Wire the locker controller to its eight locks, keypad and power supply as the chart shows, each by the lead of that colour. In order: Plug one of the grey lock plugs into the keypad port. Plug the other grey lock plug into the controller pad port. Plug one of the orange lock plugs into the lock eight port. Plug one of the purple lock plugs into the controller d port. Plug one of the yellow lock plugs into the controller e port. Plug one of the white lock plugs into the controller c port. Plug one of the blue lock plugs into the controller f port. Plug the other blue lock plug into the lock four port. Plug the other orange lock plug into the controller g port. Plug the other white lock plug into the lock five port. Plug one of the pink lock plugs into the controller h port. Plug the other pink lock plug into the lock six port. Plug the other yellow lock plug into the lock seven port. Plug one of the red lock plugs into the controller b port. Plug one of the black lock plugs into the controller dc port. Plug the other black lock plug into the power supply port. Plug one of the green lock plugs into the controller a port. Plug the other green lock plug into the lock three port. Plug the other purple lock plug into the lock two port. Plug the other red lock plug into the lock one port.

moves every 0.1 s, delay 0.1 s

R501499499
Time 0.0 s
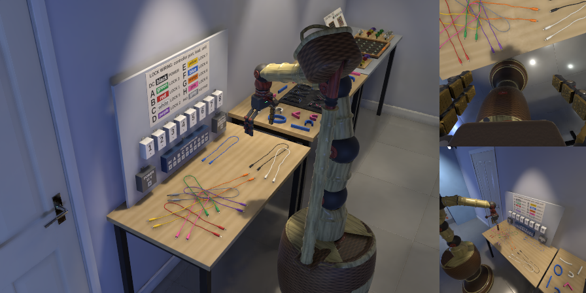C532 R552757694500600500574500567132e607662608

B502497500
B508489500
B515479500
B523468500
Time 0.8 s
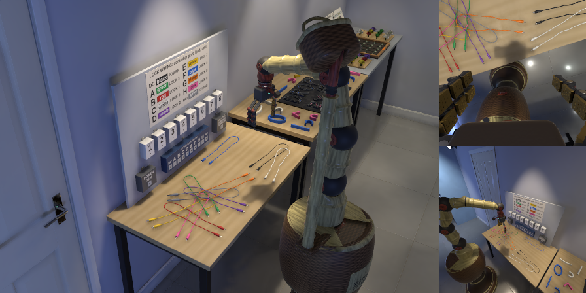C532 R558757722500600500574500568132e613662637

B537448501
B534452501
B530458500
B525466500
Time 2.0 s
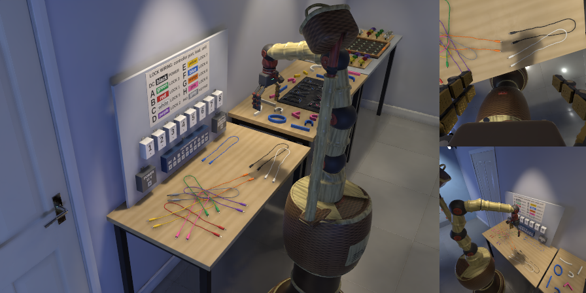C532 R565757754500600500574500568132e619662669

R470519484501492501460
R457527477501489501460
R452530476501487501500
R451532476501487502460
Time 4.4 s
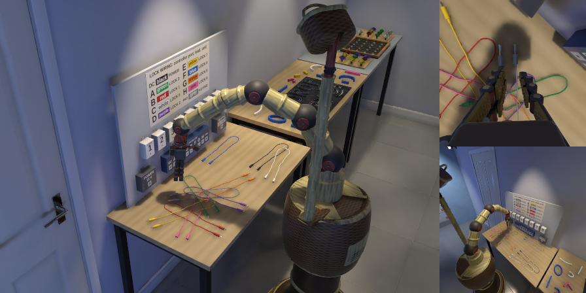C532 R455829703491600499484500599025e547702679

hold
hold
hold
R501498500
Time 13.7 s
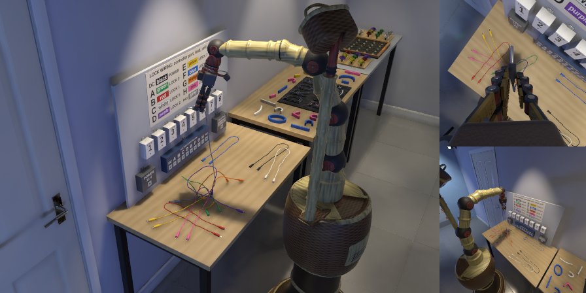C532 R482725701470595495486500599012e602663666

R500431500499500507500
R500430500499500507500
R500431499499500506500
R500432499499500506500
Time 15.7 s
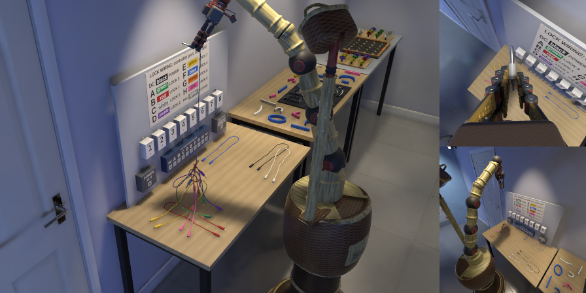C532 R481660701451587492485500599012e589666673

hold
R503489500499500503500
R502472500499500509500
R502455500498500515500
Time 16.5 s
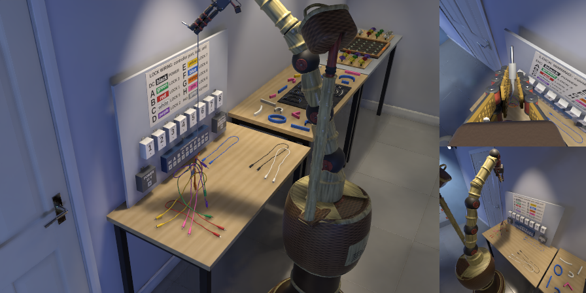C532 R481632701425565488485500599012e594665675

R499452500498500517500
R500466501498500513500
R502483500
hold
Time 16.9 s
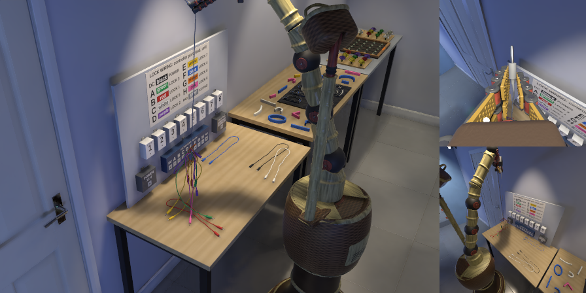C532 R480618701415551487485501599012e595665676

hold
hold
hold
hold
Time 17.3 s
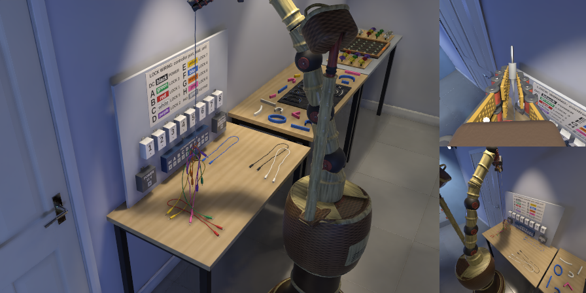C532 R480618701414550487485500599012e595665676

hold
hold
hold
R503498500
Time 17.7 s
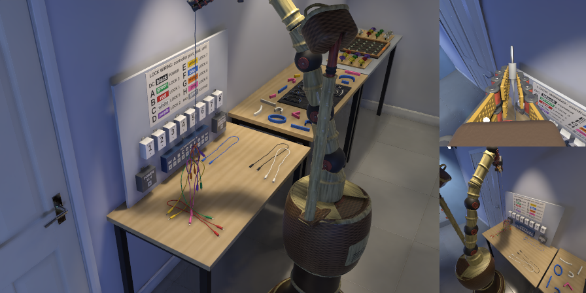C532 R480618701414550487485500599012e595665676

R503501499
R503513497
R504525493
R506532491
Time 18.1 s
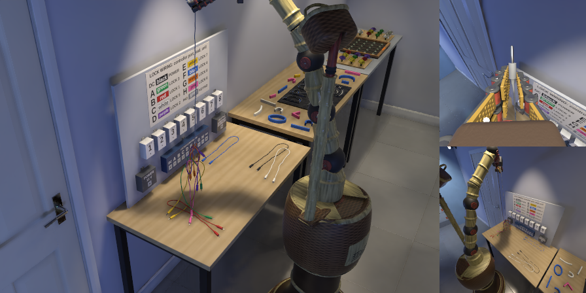C532 R479622700414550486485501599012e604661670

R506533491
R504534493
R502534494
R502534494
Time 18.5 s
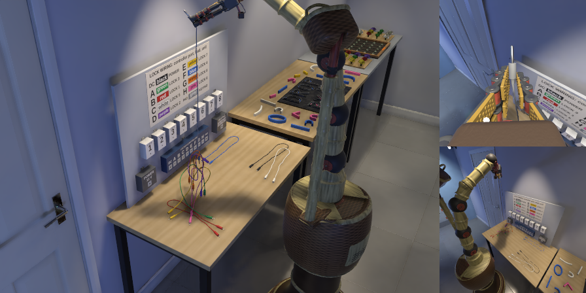C532 R481637696414550487485500599012e618659661

R503517496
R504490501
R503469506
R501464509
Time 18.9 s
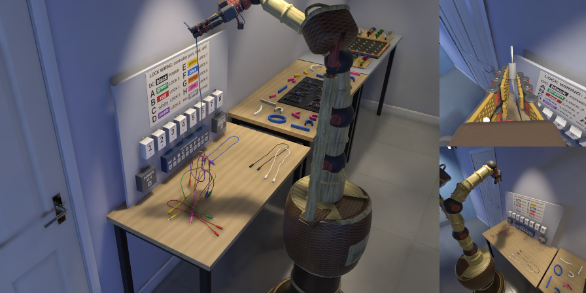C532 R481640696414550487485500599012e617659662

R499463509
R501463507
R502462506
R502467507
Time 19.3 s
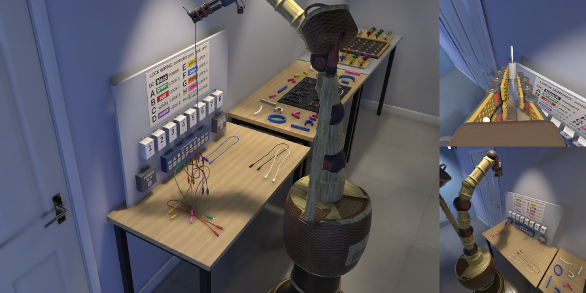C532 R480625699415551487485500599012e603662670

R501493508
R500522509
R503536507
R506537507
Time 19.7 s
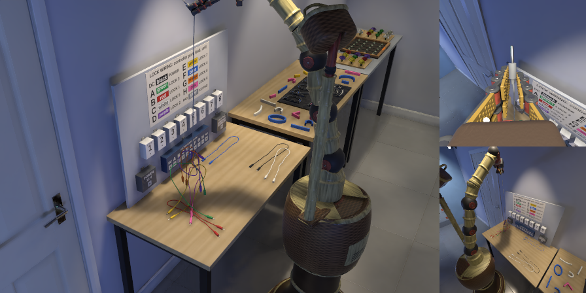C532 R479627703415550486485501599012e607661669

R503539509
R499540510
R499525507
R502493499
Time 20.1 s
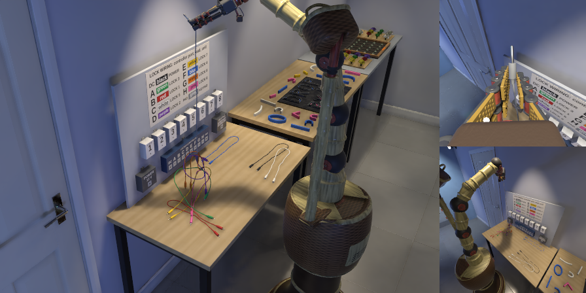C532 R479643706414550487485501599012e615660665

R505467492
R506457489
R504458490
R503458492
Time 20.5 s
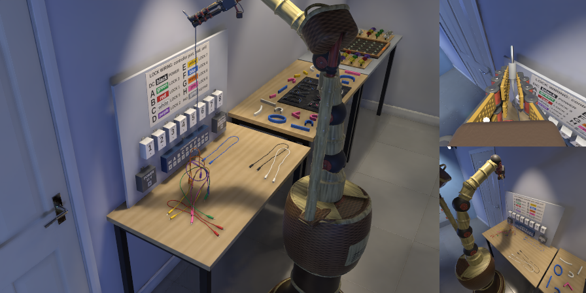C532 R480631703415551487485500599012e607661669

R502462492
R502486492
R502514492
R506528490
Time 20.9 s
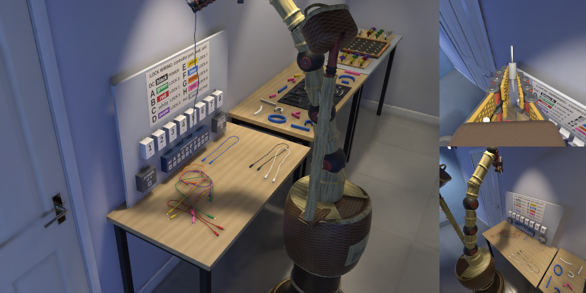C532 R479624700415550487485501599012e603662671

R509530490
R506533492
R502535495
R500535495
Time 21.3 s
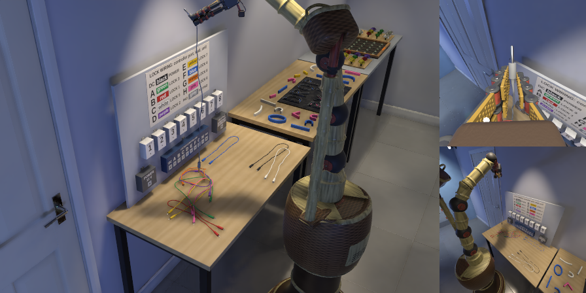C532 R481635696414549487485500599012e617659662

R502527494
R504501498
R505475504
R503463508
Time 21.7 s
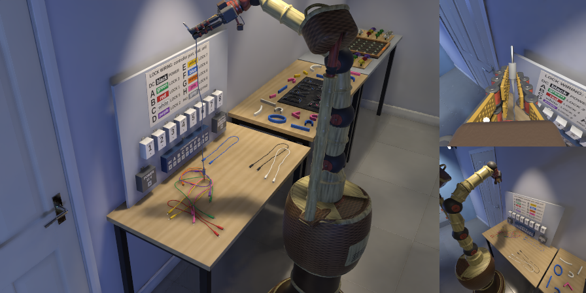C532 R481639696414550487485500599012e618659661

R500465509
R499465508
R500464507
R502463507
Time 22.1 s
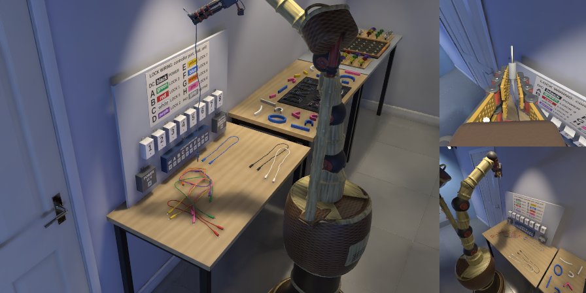C532 R480627699415551487485500599012e605661669

R502471506
R502486503
hold
hold
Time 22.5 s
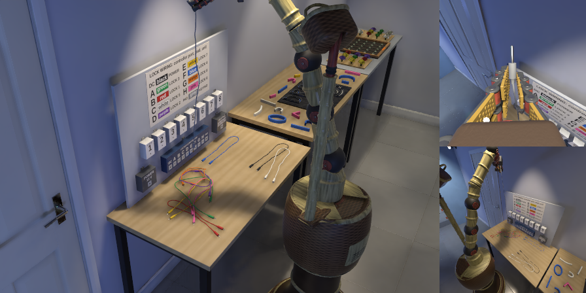C532 R479619701415550487485501599012e595665676

hold
hold
hold
hold
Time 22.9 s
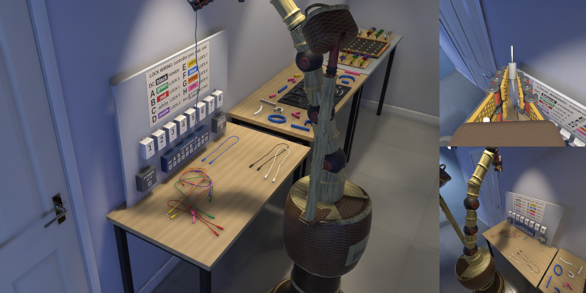C532 R480618701414550487485500599012e595665676

hold
R503497500
R503497499
hold
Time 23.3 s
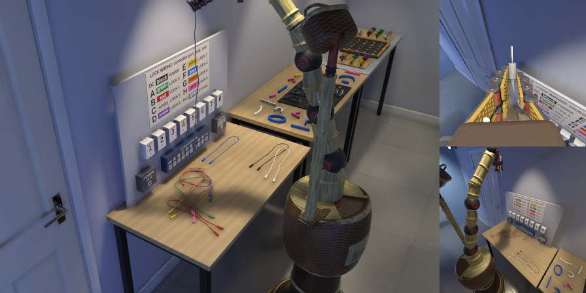C532 R480618701414550487485500599012e595665676

hold
hold
hold
hold
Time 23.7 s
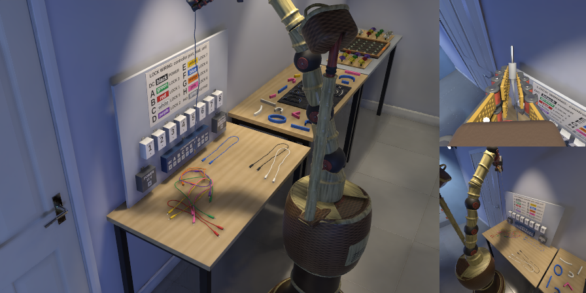C532 R479618701414550487485500599012e595665676

hold
R503499500
hold
R504501502
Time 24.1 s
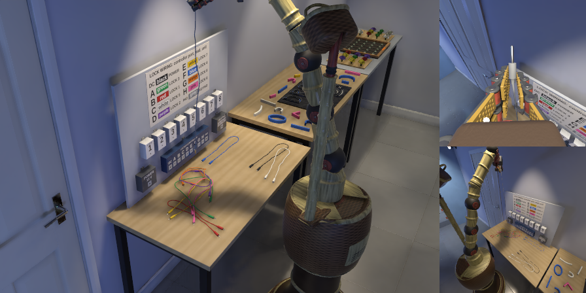C532 R479618701414550487485501599012e595665676

R510515511501501499500
R518530520501503497500
R524539526501504496500
R525541527501504495500
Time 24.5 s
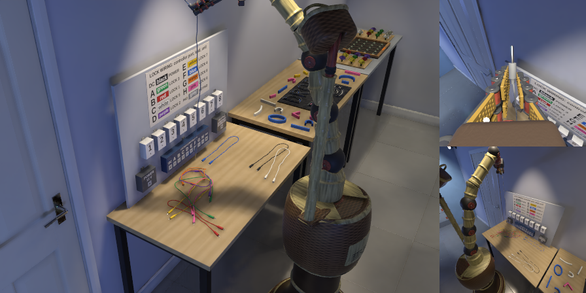C532 R483627706415552489487500599012e609660669

R522543528501504494500
R519543529500504494500
R520543529500504494500
R522542528501504494500
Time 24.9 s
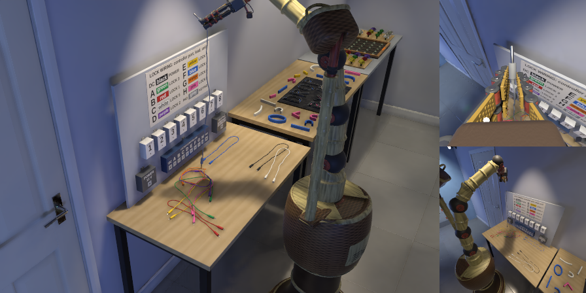C532 R492646718418558493492501600012e618659665

R523540527501504495500
R523540526501504495500
R522541527500505494500
R522542527500504494500
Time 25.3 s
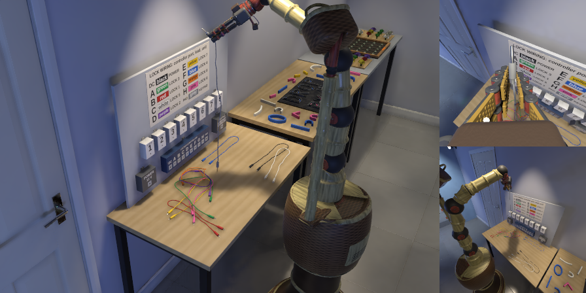C532 R500664730422563498498500600012e622659662

R521542528500504494500
R522541528500504495500
R522541527500504495500
R521540526500504495500e499499504
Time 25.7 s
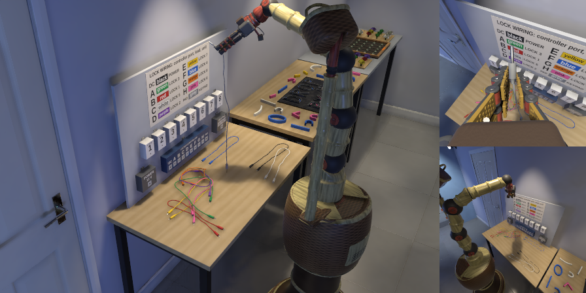C532 R509682742427568502503501600012e623660661

R515533517e499498503
R507525507501501498500
R503521500
R501520498
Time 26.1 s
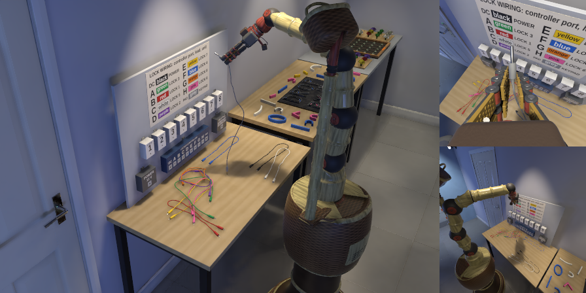C532 R513696748430571504506500600012e624659661

R501520499
R502521500
R502525500
R502530501
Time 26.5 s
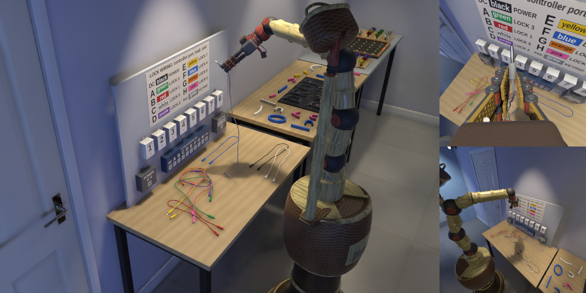C532 R513705748430571504506500600012e624660661

R505541509500502498500
R508550519499504496500
R510555528499505493500
R511556533499506492500
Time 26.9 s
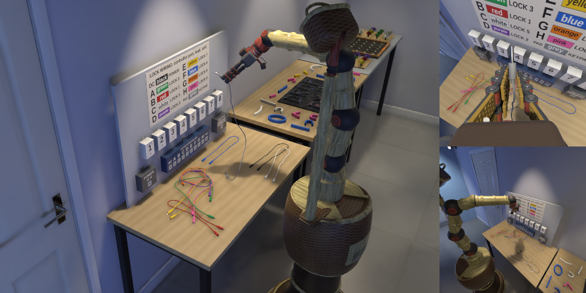C532 R515724753433574506509501600012e621661666

R513554536499508490500
R514551538499509489500
R515549539499510489500
R515548541498510488500
